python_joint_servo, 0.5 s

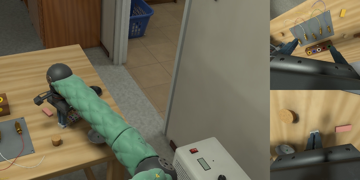R joints 60 17 -66 78 -121 96 -95, 873 8 829, 0 0 -100, 53 85 0, 5. L joints 87 58 -82 118 91 -96 60, 680 274 1079, 0 0 -100, 0 100 0, 110. Torso joints 707. Camera -52 -356 1760, 78 9 -62, 17 -98 8
right.servo_j([1.054, 0.303, -1.155, 1.357, -2.111, 1.677, -1.666])
right.gripper.move(0.005)
left.servo_j([1.514, 1.014, -1.423, 2.063, 1.583, -1.670, 1.046])
left.gripper.move(0.110)
torso.move(0.707)

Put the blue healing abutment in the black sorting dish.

right.servo_j([1.051, 0.302, -1.140, 1.363, -2.117, 1.691, -1.668])
right.gripper.move(0.007)
